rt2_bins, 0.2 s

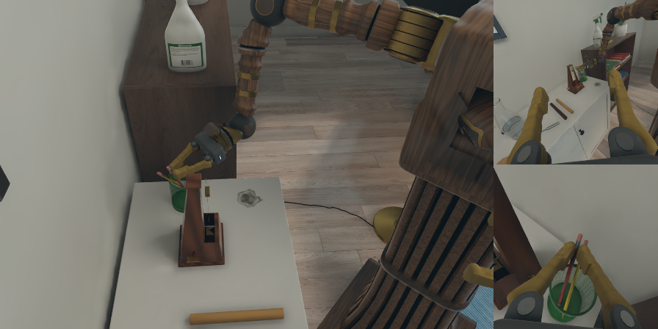R 461 -591 143, 95 -20 -22, -20 -98 1, 5. L 416 41 371, 4 -100 -5, -100 -4 4, 100. Camera 897 -5 837, -56 -46 -68, -65 76 2

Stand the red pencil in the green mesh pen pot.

0 128 128 128 129 128 128 241 128 128 128 128 128 128 0
